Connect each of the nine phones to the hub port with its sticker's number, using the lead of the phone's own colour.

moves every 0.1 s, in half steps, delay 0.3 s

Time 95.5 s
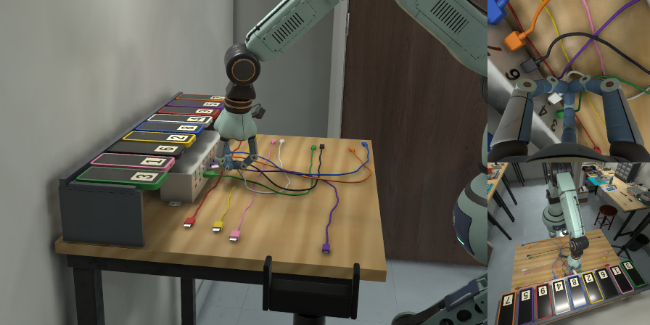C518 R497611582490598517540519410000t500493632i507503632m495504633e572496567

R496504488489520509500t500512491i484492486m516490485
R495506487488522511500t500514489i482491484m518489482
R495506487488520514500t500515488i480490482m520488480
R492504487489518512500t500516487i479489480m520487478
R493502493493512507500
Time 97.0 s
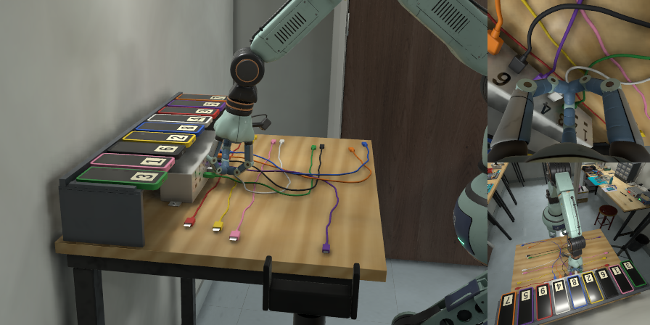C518 R494613578480598507516510402000t500494632i507503632m495504633e573496568

R491502499i479489481
R497502498t500510491i485492486m514490485
R500502497t500499497i497499496m501497495
R501500498t500492500i505504500m492502500
R501498498t500492500i507505501m490503500
R501494498t500492501i507506502m489503502
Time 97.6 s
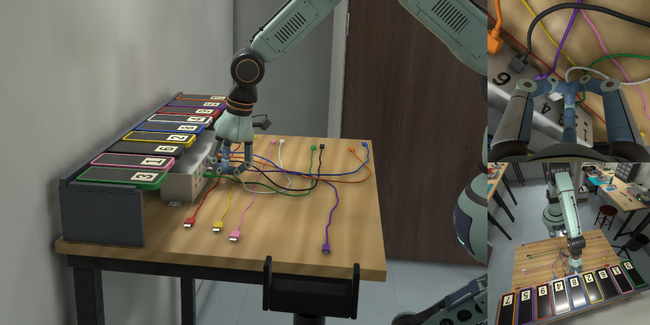C518 R494613578480598507516510402000t500494632i507503632m496505633e573496568

R506486499t500497501i504503501m494503501
R508478499m499501501
R511474495i499499500m501500500
R513472492
R516470484501496498500
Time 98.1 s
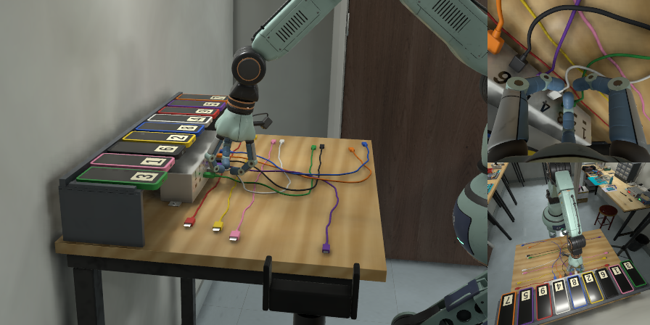C518 R495611577480598507516510402017t500484632i514508633m485508633e574494568

R516470474501492498500
R514472459500482497500
R513474443499470494500
R509480435499466494500
R505486435499466494500
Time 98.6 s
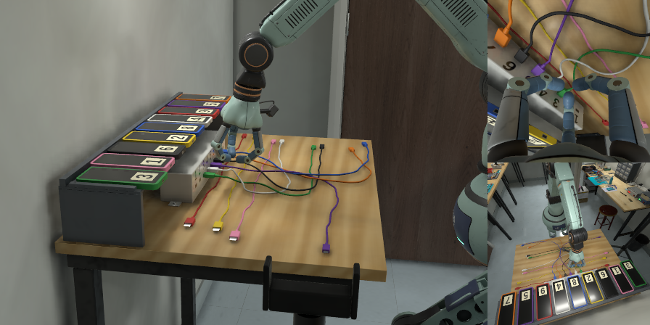C518 R499603574480598507519511402015t500484633i513507633m486508633e580489566

R502490438499464494500
R501492437501464496500
R501494440501466496500
R503494441500464493500
R500494441499464494500
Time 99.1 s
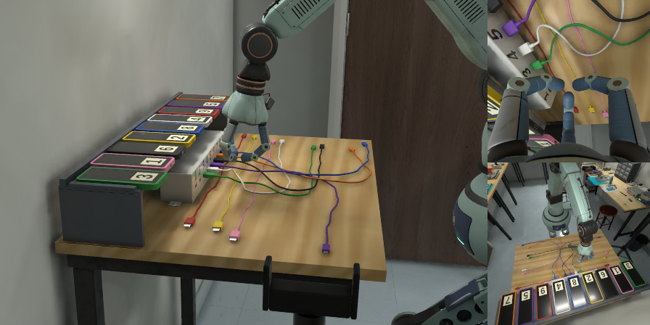C518 R501598557484599501549509413015t500484633i513507632m486508633e582486561

R500494441499466494500
R502494442499466494500
R501494440499464494500
R501494440501464496500
R502496438501464496500
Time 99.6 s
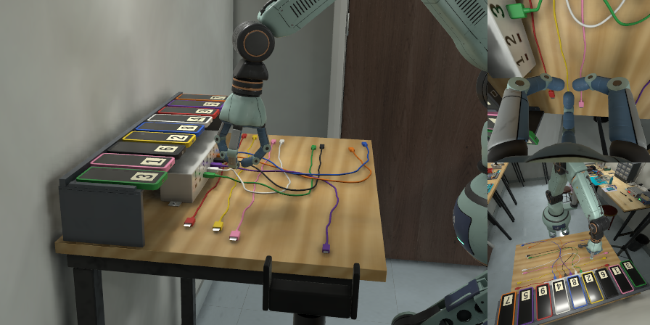C518 R502596540489599497575507434015t500484633i513507632m486508633e581487555

R502496435499466494500
R500496434499468494500
R501498440499470494500
R501504447500474497500
R501512457500482497500
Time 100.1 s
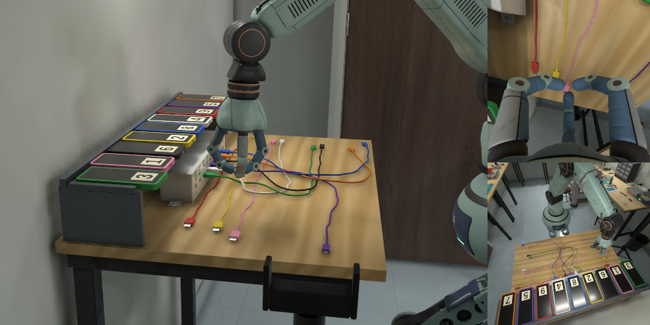C518 R502595523495600495593503463015t500484633i513507632m486508633e578491549

R500518468500490497500
R499512484
R501506496
R500500500499500502500
R500500500
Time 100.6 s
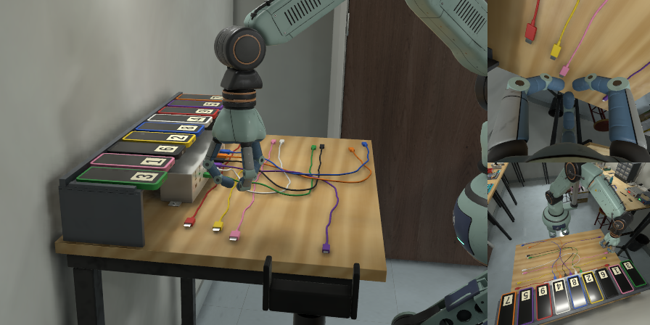C518 R503597509500600495599499483015t500484633i513507632m486508633e575496542

hold
R500502500500502500500
R500508503500514500500
R500516507501528498500
R498518506500534497500
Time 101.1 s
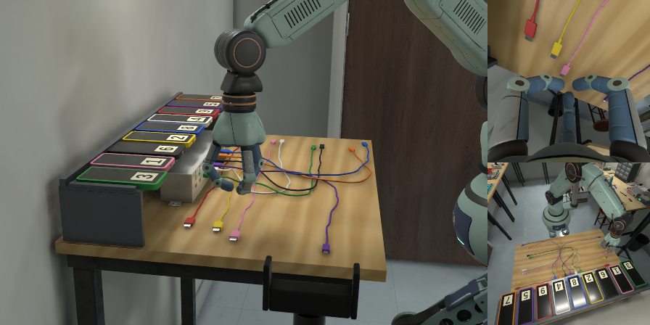C518 R503598509499600494599500483015t500484633i513507632m486508633e575496542

R498516506500534497500
R498516506501536498500
R499516504500534500500
R499516504498534499500
R499516504500534497500
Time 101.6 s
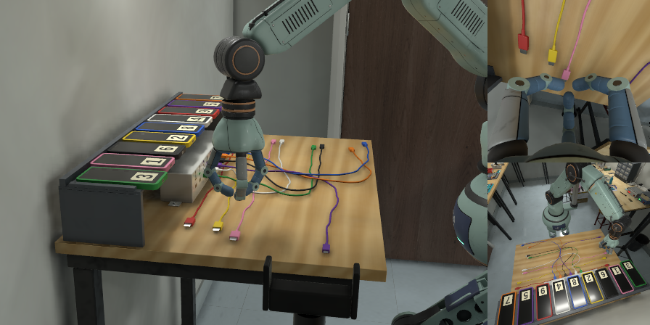C518 R503601510500600494592498460015t500484633i513507632m486508633e574497542

R499516504501534498500
R498516503501534498500
R498516503498534499500
R499516504498534499500
R500516503501534498500
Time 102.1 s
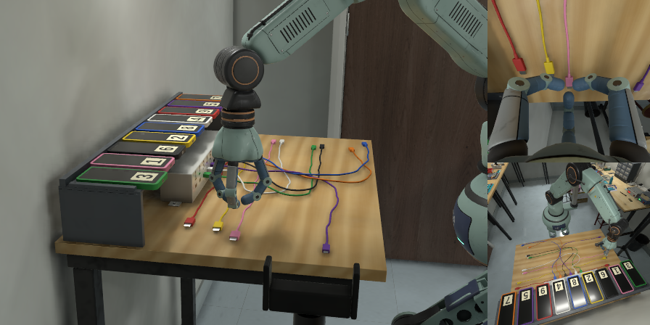C518 R502606511499600495574497432015t500484633i513507632m486508633e572499542

R500518503501534498500
R499520502500530497500
R498522503498524499500
R498524503500514500500
R500526503
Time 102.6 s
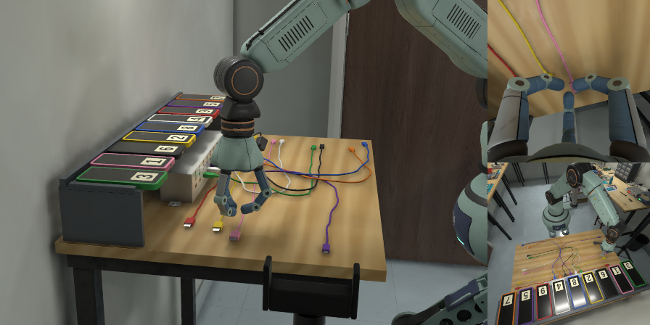C518 R502610512499600495548496412015t500484633i513507632m486508633e571501542

R500524500
R500518500
R500514500
R500512500
R500508500
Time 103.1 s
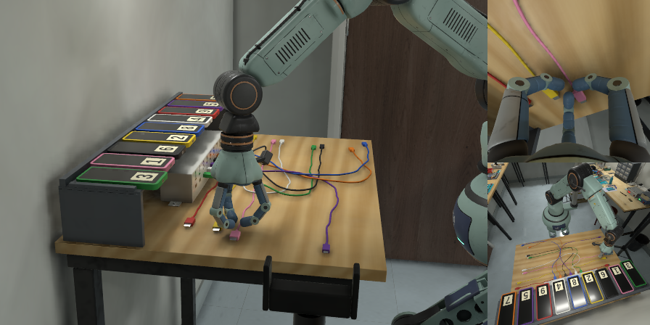C518 R502617513499600495537495407015t500484633i513507632m486508633e569504542

hold
Rt500500501
hold
Rt500504501i496498500m504498500
hold
Rt500504501i496498500m504498500
Rt500504501i496498500m505497500
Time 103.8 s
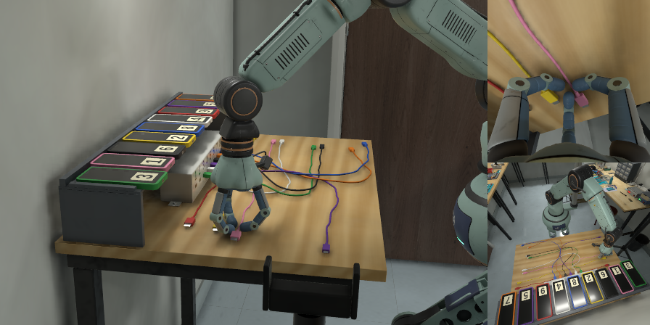C518 R502619513499600495537495407015t500485632i513507632m486508633e568505542

Rt500504501i496498500
Rt500504500i496497500m505497500
Rt500505500i495497500m505497500
Rt500505499m506497499
Rt500507495i491495493m509495493
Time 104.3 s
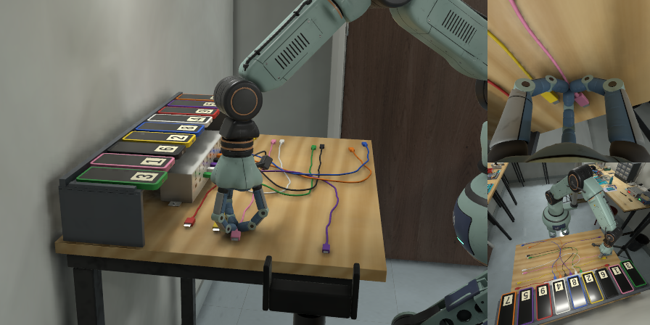C518 R502619513499600495537495407003t500491633i509505633m491505633e568505542

Rt500513489i482490484m518490484
Rt500518485i477487477m523487476
hold
Rm521487478
hold
